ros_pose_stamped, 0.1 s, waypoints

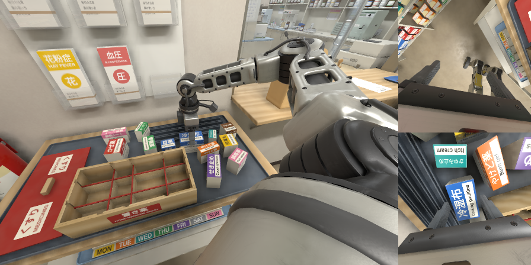R 425 -352 76, 0 0 -100, -81 59 0, 71. L 289 350 196, 0 0 -100, 17 -99 0, 110. Base. Head -46 41. Camera 99 -61 466, 53 -55 -65, -72 -69 0
right_pose: {position: {x: 0.4253, y: -0.3516, z: 0.0756}, orientation: {x: 0.452, y: -0.892, z: -0.001, w: 0.001}}
right_gripper: {position: 0.0706}
left_pose: {position: {x: 0.2891, y: 0.3496, z: 0.1958}, orientation: {x: -0.996, y: -0.086, z: 0.001, w: 0.001}}
left_gripper: {position: 0.1100}
base: {forward: 0.0000, left: 0.0000, turn_left: 0.000}
head: {pan: -0.804, tilt: 0.710}

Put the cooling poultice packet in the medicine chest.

right_pose: {position: {x: 0.4253, y: -0.3512, z: 0.0675}, orientation: {x: 0.455, y: -0.890, z: 0.001, w: 0.002}}
right_gripper: {position: 0.0636}
left_pose: {position: {x: 0.2892, y: 0.3494, z: 0.1958}, orientation: {x: -0.996, y: -0.086, z: 0.001, w: 0.001}}
head: {pan: -0.797, tilt: 0.709}
